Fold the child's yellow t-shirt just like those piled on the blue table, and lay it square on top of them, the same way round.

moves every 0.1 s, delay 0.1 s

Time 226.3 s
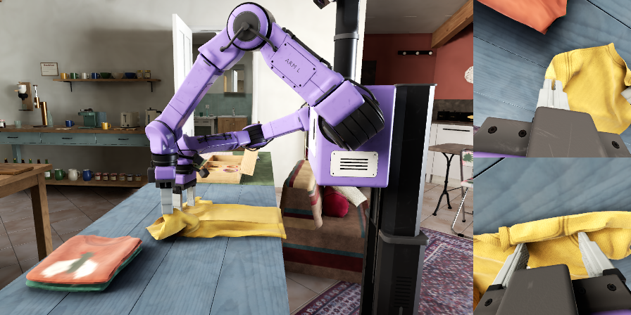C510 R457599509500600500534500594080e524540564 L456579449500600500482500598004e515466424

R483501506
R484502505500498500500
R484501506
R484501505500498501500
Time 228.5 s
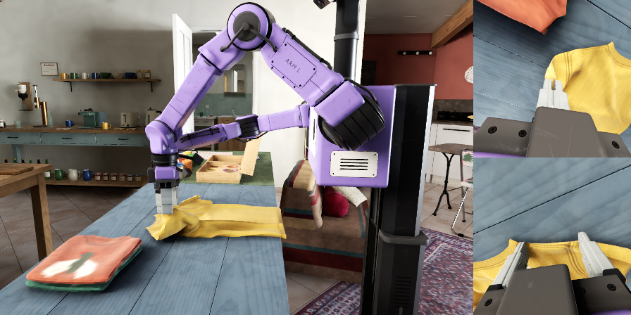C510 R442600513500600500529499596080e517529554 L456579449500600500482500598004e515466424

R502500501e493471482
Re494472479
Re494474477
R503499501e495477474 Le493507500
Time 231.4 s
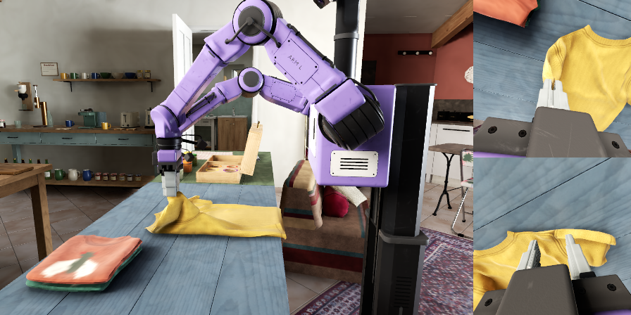C510 R445587519500600500535500594042e518488536 L458570459500600500498500600004e518462426

R523486534500506500500 L505502527498513500500
R524489534500506499500 L505504528497514500500
R524492532500507499500 L505506529497514500500
R524494530500507499500 L505507530497514500500
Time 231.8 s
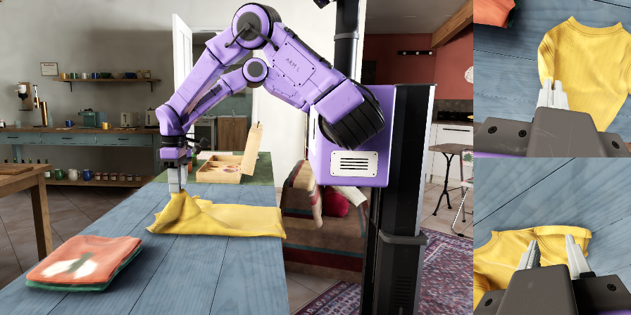C510 R451582529499600500541500591042e523479542 L459570467500600498511502599004e518464430

R523496527500508500500 L505508530498514500500
R523497525500508500500 L505509529498514500500
R523498524500508500500 L505510527497514500500
R524498522500507500500 L505513526496513500500
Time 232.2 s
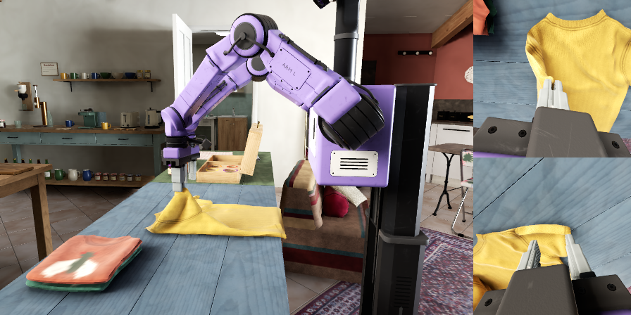C510 R457580538500600500548500587042e527473546 L460572476500600495526505596004e517468436

R523498521500507500500 L504515525496512500500e486529517
R522499519500506500500 L505519524496512500500e483532514
R521500518500506499500 L504522523496511500500e481536511
R520500515500505499500 L504524521495510500500e481538511
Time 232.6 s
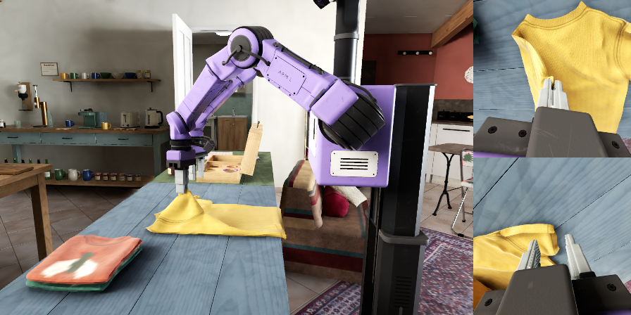C510 R464580545499600500555501584042e531469549 L461576484500600490539509592004e515474442

R518500513500505500500 L504525519495509500500e481540511
R513500509 L504525518495509500500e482541510
L504525516496509500500e483541509
R504500502 L503524514496508500500e485541508
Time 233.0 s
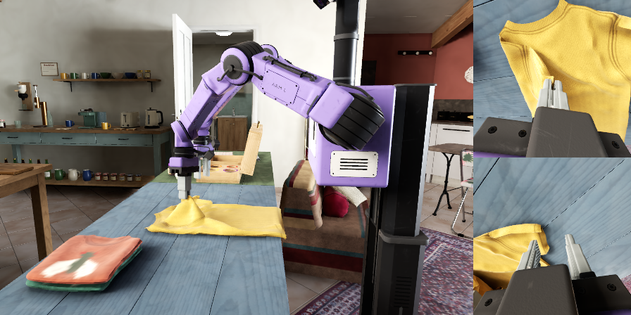C510 R469580549500600500559501581042e534467551 L461583490499599485548514587004e510483445

L503524512496507499500e487542509
L503523510496506499500e489541508
L503522508496506500500e490540507
L503521507496505500500e493538506
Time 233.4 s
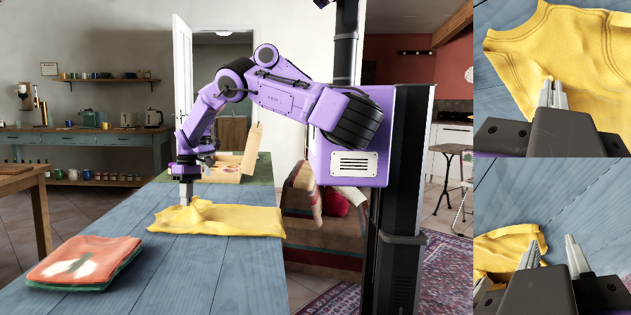C510 R470579550500600500560501580042e534466552 L462591495499598481555517582004e507492447

L503519506496504500500e495537508
L503514504497503500500
hold
hold
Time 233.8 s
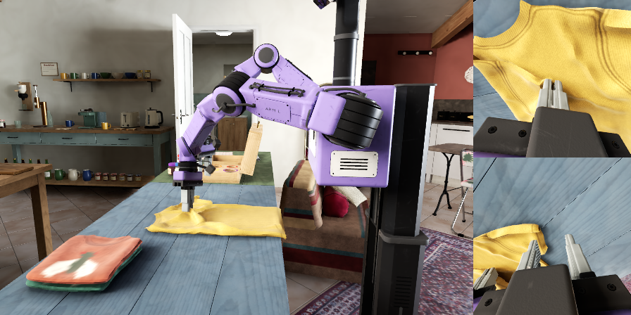C510 R470579550500600500560501580042e534466552 L462596497499597477559520579004e505500448

hold
hold
L502500499500500500513
hold
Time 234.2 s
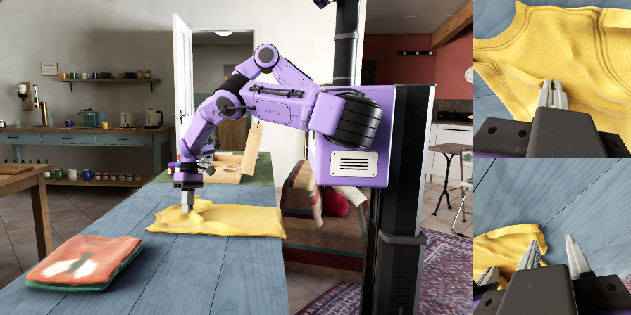C510 R470579550500600500560501580042e534466552 L462597497498597476559520578004e505501449

hold
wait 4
L504502503503500500500
L507504507506500500500e495509494
L510504511508500500500e493510491
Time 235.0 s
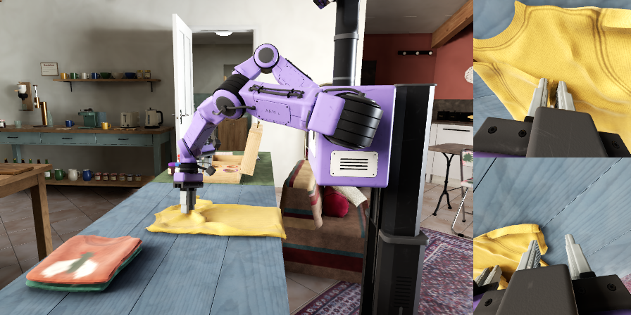C510 R470579550500600500560501580042e534466552 L462597497498597477559520578017e505501449

L512504513509500499500e493510490
L513502515510500499500e493509491
L514501516511500499500e494506493
L514499515511500499500
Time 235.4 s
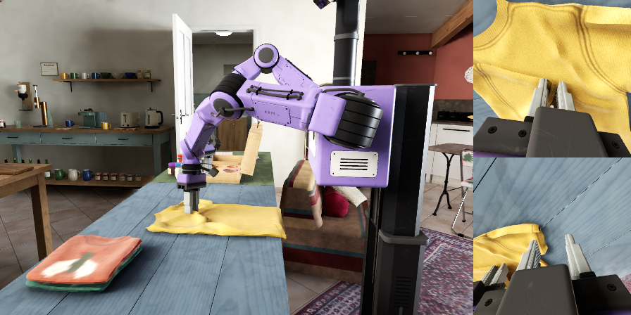C510 R470579550500600500560501580042e534466552 L465598502499599486559512580017e504501446

L514495512510499500500
L514487507509498500500
L514479503507497500500
L513477499505495500500
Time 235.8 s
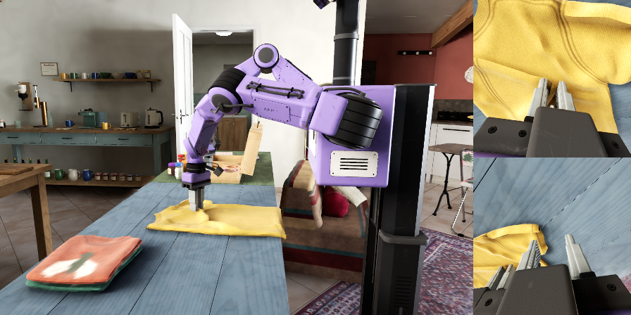C510 R470580550500600500560501580042e534466552 L469597505499600497558503581017e503498442

L515479497503494499500
L515482495502493499500
L517484493501492499500
L517485490500492500500
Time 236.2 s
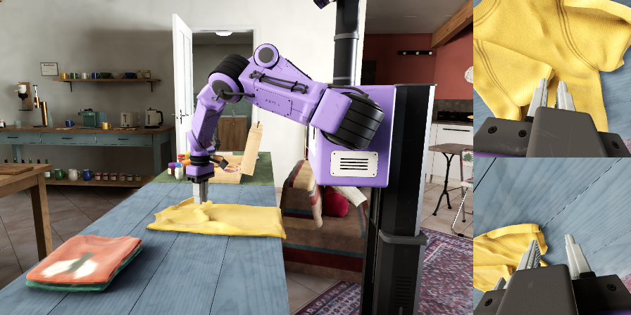C510 R470579550500600500560501580042e534466552 L473590504500600500553500585017e504491439

L518486488500491500500
L518488485500492500500
L519489483500492500500
L519490481500492500500
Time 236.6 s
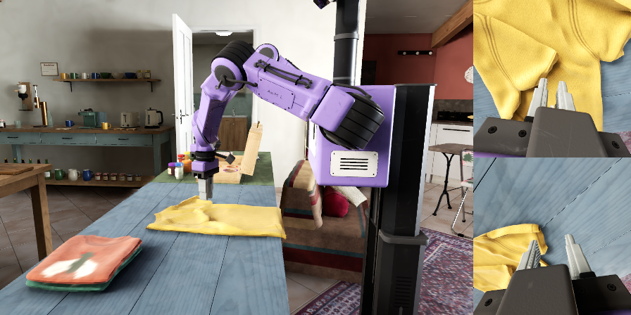C510 R470579550500600500560501580042e534466552 L478586501500600501546499589017e506484436

L519491480499492500500
L520492479499492500500
L520493478499492499500
L520494477500492499500
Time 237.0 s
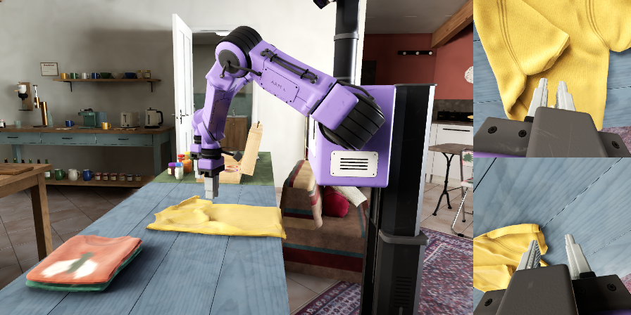C510 R470579550500600500560501580042e534466552 L483583495499600500538500592017e509477432

L520495477500493500500
L519497476500493500500
L519498476500494500500
L519499477500494500500
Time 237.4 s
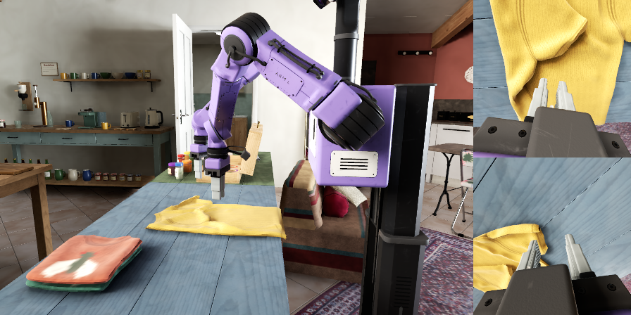C510 R470579550500600500560501580042e534466552 L489581488500600501531499595017e512470428

L518499479500495500500
L513499484499496500500
hold
L504500496
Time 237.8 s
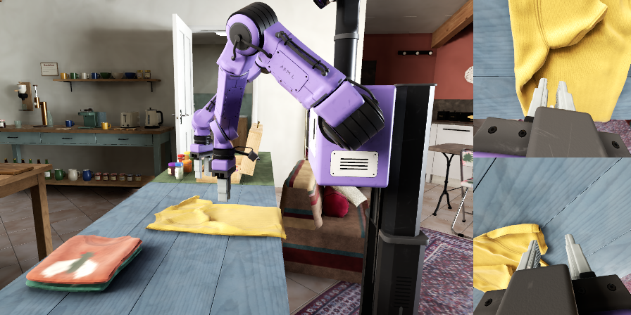C510 R470579550500600500560501580042e534466552 L494581482499600501526500597017e515466425

hold
hold
hold
L493501500
L485501501
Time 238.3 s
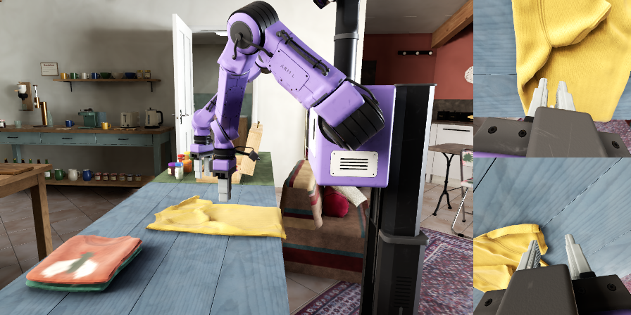C510 R470579550500600500560501580042e534466552 L494581481500600500525500597017e516465425

L476502501500501500500
L471503501e481521494
L468504501
L466505501500501500500
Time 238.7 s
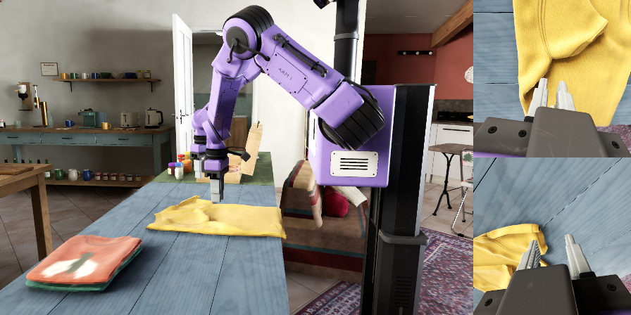C510 R470579550500600500560501580042e534466552 L487581482500600500526500597017e513468424

L465507501500501500500
L464508502501502500500
L464510501
L464511501
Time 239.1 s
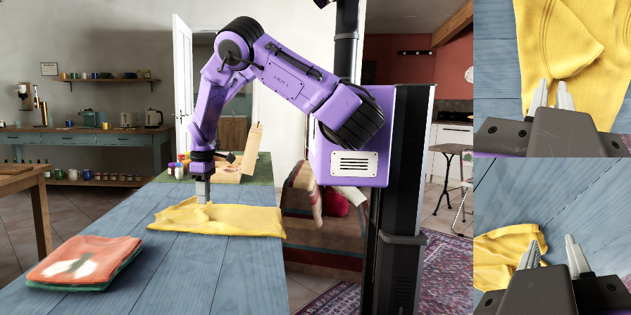C510 R470579550500600500560501580042e534466552 L476583482501600500527500596017e508474424

L465513501500502501500
L466515502500502501500e483535505
L468518502500503501500
L471520502500503501500
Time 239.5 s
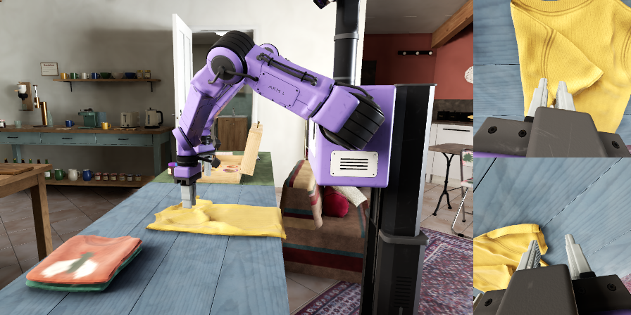C510 R470579550500600500560501580042e534466552 L465587482500600500529500596017e504481424

L477523500
L485524499500502501500
L492526498
L497525497
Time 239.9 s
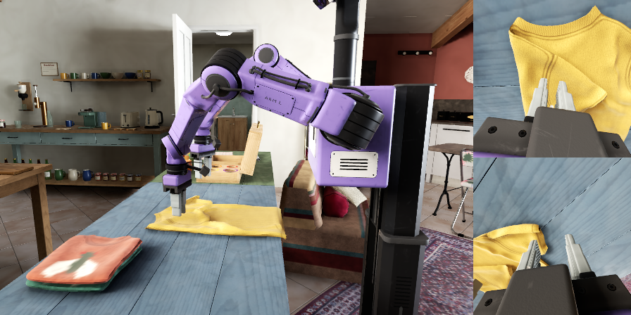C510 R470579550500600500560501580042e534466552 L457594482500600500531500595017e501489426

L498519495
L498511492
L497504489
L497501487
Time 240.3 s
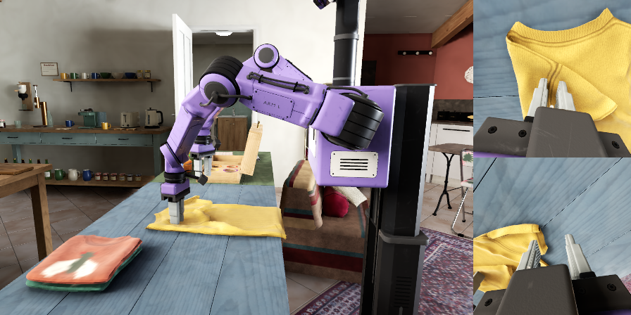C510 R470579550500600500560501580042e534466552 L456599481500600500532500595017e499493427

L496500485
L496500484
L495501484
L495501485
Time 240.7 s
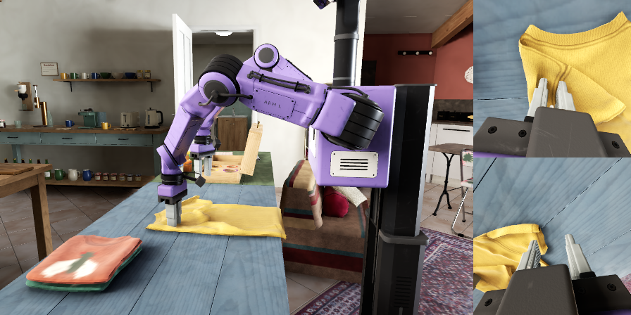C510 R470579550500600500560501580042e534466552 L454599477500600500532500595017e499493424

L496500487
L498500490e495511493
L499500493
hold
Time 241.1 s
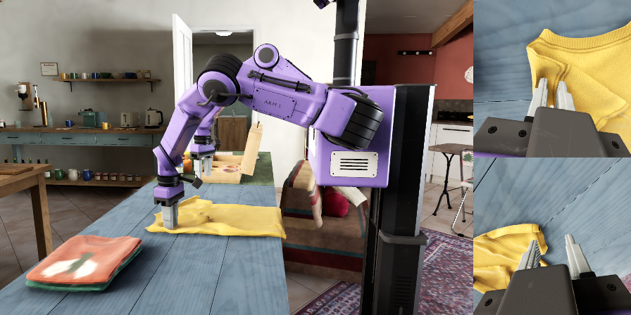C510 R470579550500600500560501580042e534466552 L453599473500600500532500595017e499493421

hold
hold
hold
L503491500
L504482500500499500500
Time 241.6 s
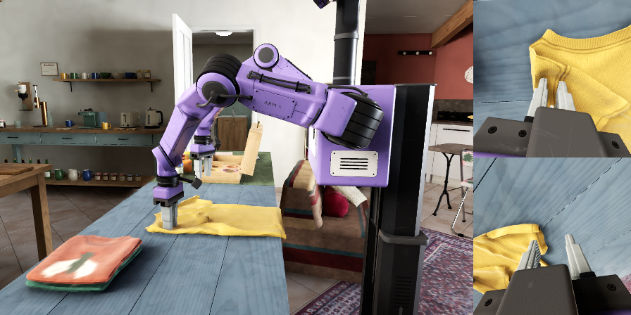C510 R470579550500600500560501580042e534466552 L453599472500600500532500595017e498493420

L505476499500498500500
L507476499500497500500
L511480497500497500500
L515484495500496500500
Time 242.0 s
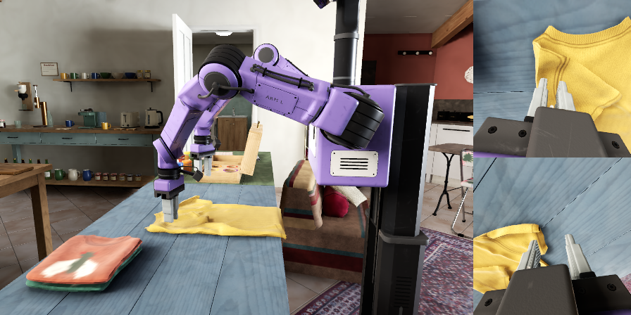C510 R470579550500600500560501580042e534466552 L454593472500600500530500595017e500489419

L522486491500496500500
L528488488500495500500
L534489486500495500500e509483488
L539491485500494500500e510482488
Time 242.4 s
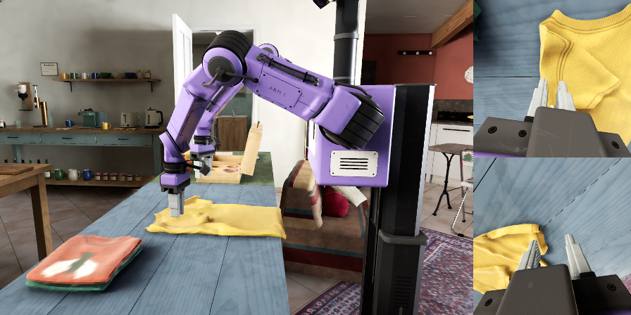C510 R470580550500600500560500580042e534466552 L460588469499600501526500597017e503482416

L541493485499494499500e510483489
L542495485500494499500
L541498487500495499500
L542501489500495500500
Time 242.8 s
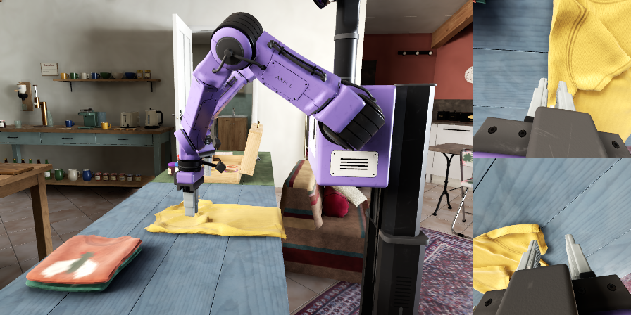C510 R470579550500600500560501580042e534466552 L472586465500600501520499598017e507474413

L542503490499495500500
L543506491499495500500
L541508493499495499500e506493507
L538510494500495499500e504496508
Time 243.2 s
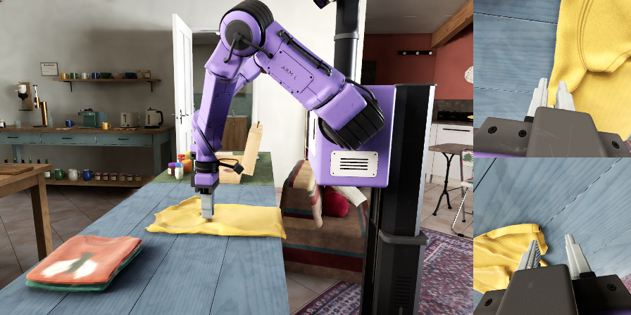C510 R470579550500600500560501580042e534466552 L484587462499600500514500599017e512468413

L532511497500495500500e501499510
L527513499500495500500e499502513
L521516504
L517519508
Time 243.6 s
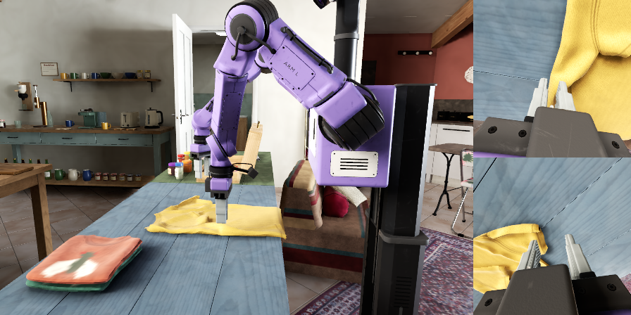C510 R470579550500600500560500580042e534466552 L494590461500600500509500600017e515465417

L514523513
L511525516
L509521517
L507514517
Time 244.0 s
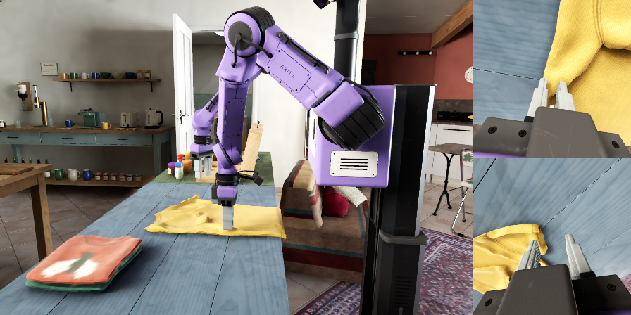C510 R470579550500600500560500580042e534466552 L497597465500600500508500600017e514467425

L505507517
L504503516
L503501515
L503501514
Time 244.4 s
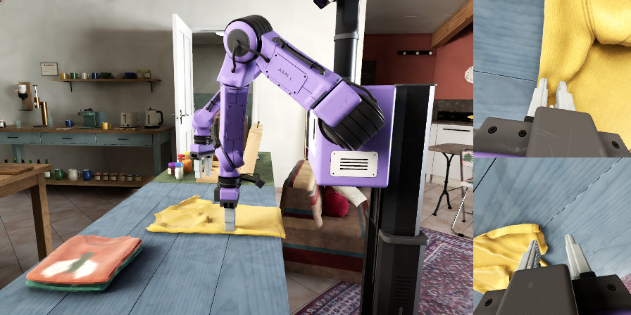C510 R470579550500600500560501580042e534466552 L498599470500600500508500600017e513470431

L503501512
L503501510
hold
hold
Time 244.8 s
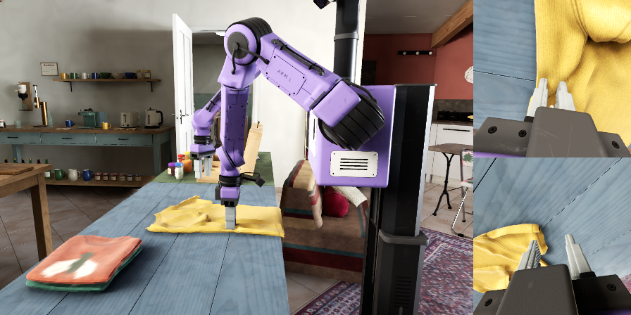C510 R470579550500600500560501580042e534466552 L499599473500600500508500600017e514471434

hold
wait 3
Le487510487
Le479517475
Le472525463
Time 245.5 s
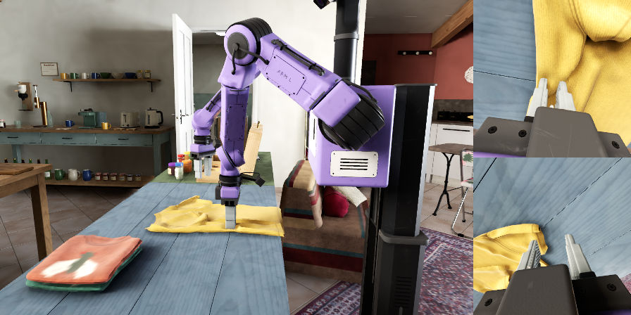C510 R470579550500600500560501580042e534466552 L499599474500600500508500600017e513471434

Le468533455
Le468539451
Le470545450
Le473552450
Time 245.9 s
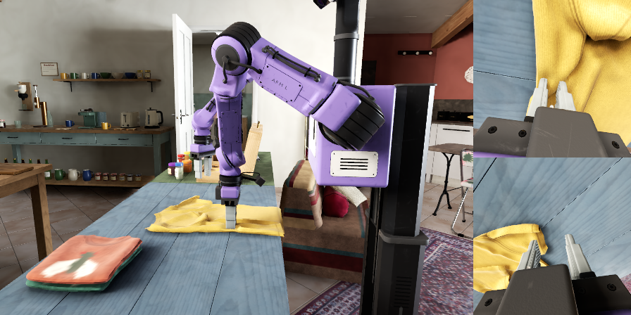C510 R470579550500600500560501580042e534466552 L499599474500600500508500600017e506477422

L501501501e477557451
Le481562454
Le486564458
L500498500500500500519e492555465
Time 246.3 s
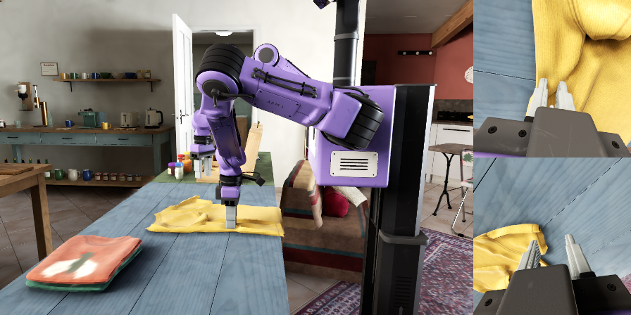C510 R470579550500600500560501580042e534466552 L499599474500600500508500600017e499492408

R502501499 L501491500e497535477
R502502499500499500500 L502484502e500513488
R502502498 L505479504e501498496
R502503497500498500500 L506479507500500501500e501492502
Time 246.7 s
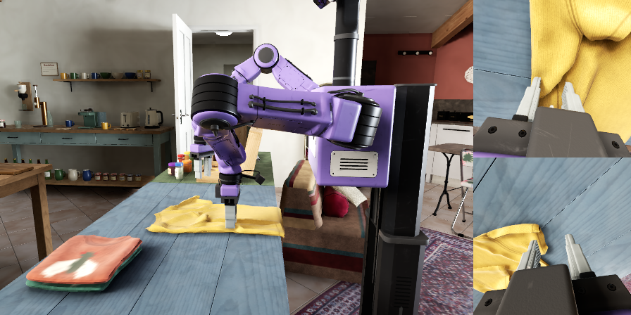C510 R470580549500600500560500580042e534466552 L499597474501600500508500600036e497504399

R502503496500498500500 L509482509e500492506
R502503495500497500500 L511485513e499494511
R502503494 L515487517
R503504494500497500500 L518488521
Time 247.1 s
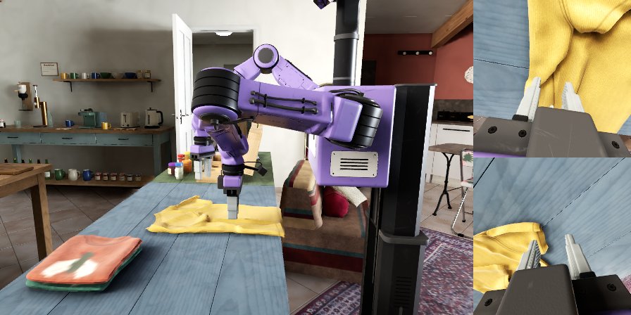C510 R470580548500600500558500582042e534467551 L501591476500600500508500600036e497501400

R503504494500497500500 L522489526
R503504494500497500500 L525490530e498496531
R502504494500497500500 L528491534e499497537
R502505493500497500500 L531492536e500500539
